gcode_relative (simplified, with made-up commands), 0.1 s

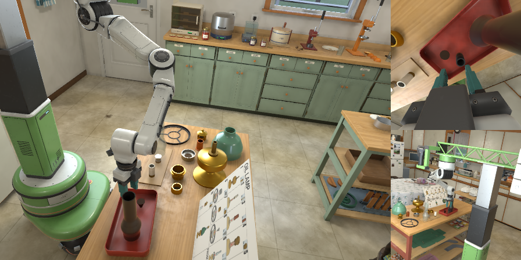R 568 -464 112, 1 -1 -100, -40 -91 1, 44. Base. Camera 782 -1098 840, 0 83 -56, 99 6 9

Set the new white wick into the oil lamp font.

G91 G1 X3.9 Y20.7 Z3.9
